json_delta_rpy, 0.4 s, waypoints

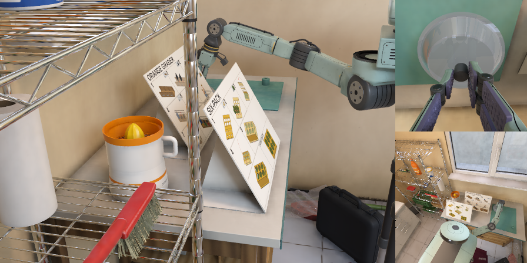R 900 -282 74, 32 3 -95, -8 100 0, 22. Base. Camera 234 1288 602, 37 -84 -40, -92 -39 -3

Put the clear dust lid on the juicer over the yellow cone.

{"arm": {"position": {"x": -98.2, "y": 16.9, "z": 106.6}, "rotation": {"roll": -0.3, "pitch": 4.3, "yaw": 3.4}, "grip": 0.00}, "base": {"forward": 0.1, "left": -0.1, "turn_left": 0.0}}
